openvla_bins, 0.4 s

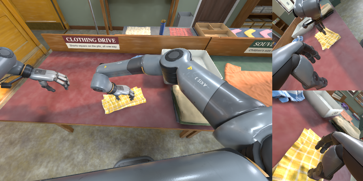R -77 41 689, 0 59 81, 95 -26 19, 58, tips 17 9 124, 27 84 124, 6 84 124, -16 84 121. L -428 -13 598, 8 58 81, -96 27 -10, 55, tips 17 -11 124, 27 -82 125, 6 -83 125, -16 -83 121. Base. Head -8 53. Camera 620, 0 -60 -80

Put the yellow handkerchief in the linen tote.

128 139 144 128 128 128 155 128 128 128 128 128 128 128 128 128 128 128 128 128 128 128 128 128 128 146 128 128 128 128 128 128 128 128 128 128 128 128 128 128 128 128 128
